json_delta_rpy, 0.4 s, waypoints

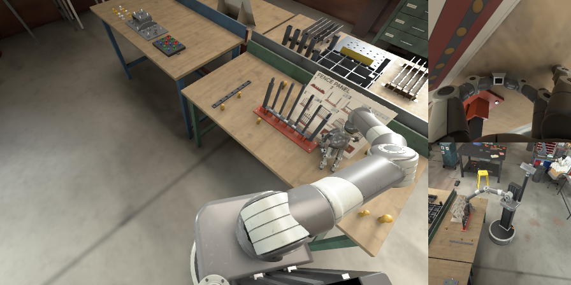R 423 -544 9, -1 18 -98, -96 26 6, 19, tips 0 -25 157, 30 110 168, 0 18 160, -30 103 173. Base. Head -10 58. Camera 8 144 955, 52 -9 -85, -17 -98 0

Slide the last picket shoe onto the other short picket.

{"arm": {"position": {"x": 1.2, "y": -3.9, "z": 44.0}, "rotation": {"roll": 0.0, "pitch": -0.4, "yaw": 0.0}, "grip": 0.03, "thumb": {"thumb_x": 0.0, "thumb_y": 7.1, "thumb_z": -3.0}, "index": {"index_x": 0.0, "index_y": -12.4, "index_z": 7.7}, "middle": {"middle_x": 0.0, "middle_y": -10.1, "middle_z": -4.9}, "ring": {"ring_x": 0.0, "ring_y": -10.9, "ring_z": 4.3}}}
